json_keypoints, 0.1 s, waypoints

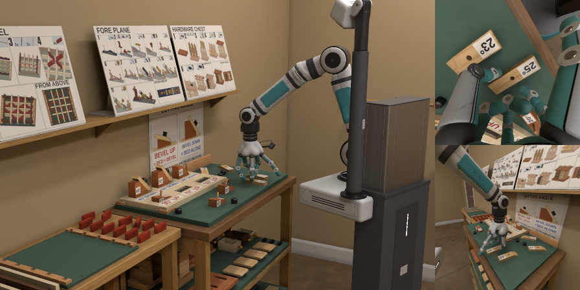R 439 194 868, -4 0 -100, -27 96 1, 45, tips 0 -31 147, 110 -35 131, 18 25 146, -17 25 147, 20 6 93. Base. Camera -1107 1687 1473, 74 -63 -22, -65 -76 0
{"arm": {"points": [444.0, 193.7, 988.3, 447.7, 162.9, 867.9, 430.2, 225.4, 868.8], "thumb": [0.0, -30.5, 146.8], "index": [109.5, -35.3, 130.7], "middle": [18.0, 24.8, 146.4], "ring": [-17.4, 24.7, 147.2], "little": [19.9, 6.5, 93.1]}, "base": [0.0, 0.0, 0.000]}

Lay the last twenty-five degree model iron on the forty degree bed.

{"arm": {"points": [442.7, 193.8, 983.4, 446.2, 162.6, 863.0, 429.2, 225.9, 863.9], "thumb": [0.0, -31.1, 146.9], "index": [111.4, -35.9, 128.9], "middle": [18.2, 24.8, 146.3], "ring": [-17.6, 24.8, 147.2], "little": [19.8, 6.5, 93.1]}, "base": [0.0, 0.1, 0.000]}
